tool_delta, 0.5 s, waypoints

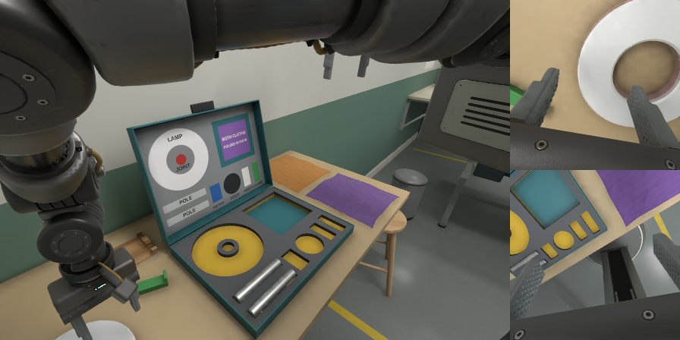R 246 86 733, 0 100 0, 90 0 43, 110. L -245 447 276, 1 100 0, -69 0 -72, 70. Base. Camera 546, 1 47 88, 100 -2 0

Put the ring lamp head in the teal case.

L499501568499499499500 B500500500
